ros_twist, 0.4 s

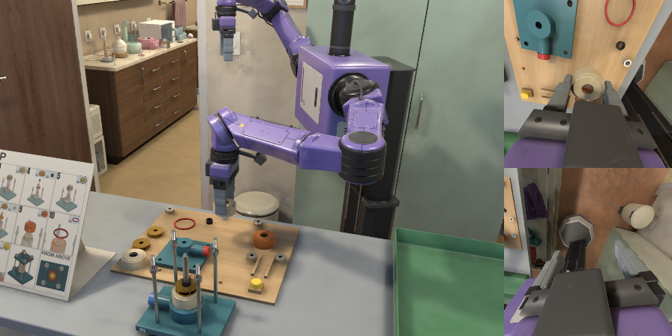R 360 -225 399, 0 0 -100, 0 -100 0, 94. L 427 287 115, 0 0 -100, -40 -92 0, 57. Base. Camera 552 1303 676, -17 -90 -41, -98 18 3

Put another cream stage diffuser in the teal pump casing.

right_twist: {linear: {x: 0.000, y: 0.000, z: 0.000}, angular: {x: 0.00, y: 0.00, z: 0.00}}
right_gripper: {position: 0.094}
left_twist: {linear: {x: 0.073, y: 0.183, z: 0.125}, angular: {x: 0.00, y: 0.00, z: 0.00}}
left_gripper: {position: 0.051}
cmd_vel: {linear: {x: 0.000, y: 0.000}, angular: {z: 0.000}}
